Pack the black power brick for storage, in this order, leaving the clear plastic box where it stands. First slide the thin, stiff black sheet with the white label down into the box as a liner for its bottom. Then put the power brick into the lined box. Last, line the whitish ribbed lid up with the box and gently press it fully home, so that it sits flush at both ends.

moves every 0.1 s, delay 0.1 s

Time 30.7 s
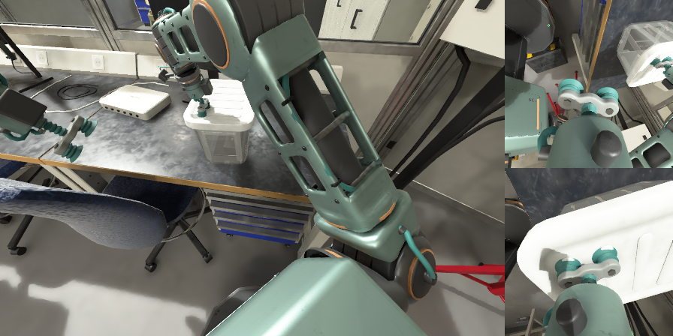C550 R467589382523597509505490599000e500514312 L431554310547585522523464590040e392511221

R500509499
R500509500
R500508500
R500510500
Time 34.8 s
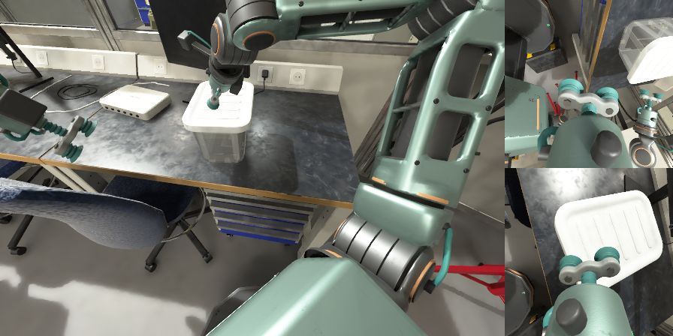C550 R478566366464580549515453587040e568508327 L431555310547585522523464590040e392511221

hold
hold
hold
hold
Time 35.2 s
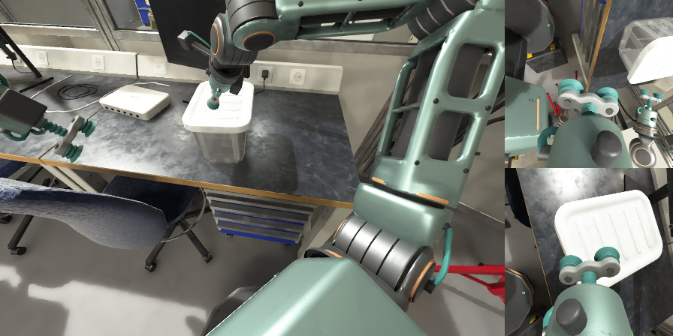C550 R478566366464580549515453587040e568508327 L431554310547585522523464590040e392511221

hold
hold
hold
hold
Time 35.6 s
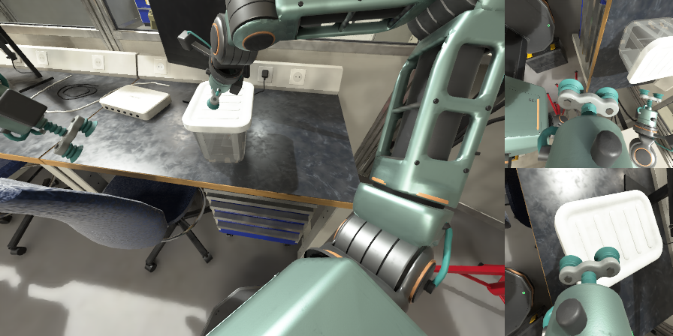C550 R478566366464580549515453587040e568508327 L431555310547585522523464590040e392511221

done
